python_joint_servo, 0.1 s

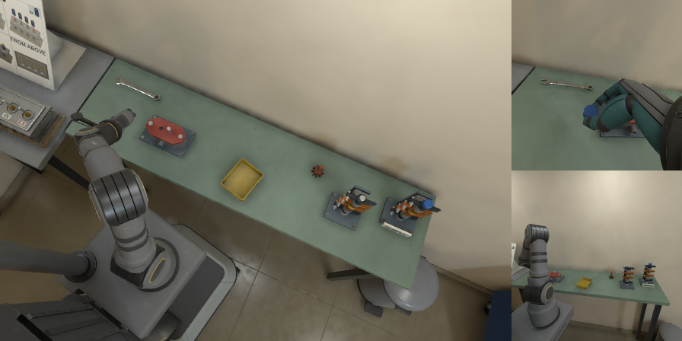R joints -8 16 56 128 -88 41 154, 337 345 90, 11 45 -88, 97 -24 0, 11, tips 13 22 104, 13 54 105, 6 37 53. Torso joints 532. Base. Camera 138 -218 1084, 29 13 -95, 58 -81 6
arm.servo_j([-0.148, 0.280, 0.974, 2.231, -1.531, 0.711, 2.688])
arm.gripper.move(0.011)
arm.move_thumb(0.013, 0.022, 0.104)
arm.move_index(0.013, 0.054, 0.105)
arm.move_middle(0.006, 0.037, 0.053)
torso.move(0.532)
base.move(0.000, 0.000, 0.000)

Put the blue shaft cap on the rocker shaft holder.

arm.servo_j([0.062, 0.087, 0.949, 2.268, -1.365, 0.458, 2.439])
arm.gripper.move(0.000)
arm.move_thumb(0.014, 0.032, 0.102)
arm.move_index(0.015, 0.044, 0.102)
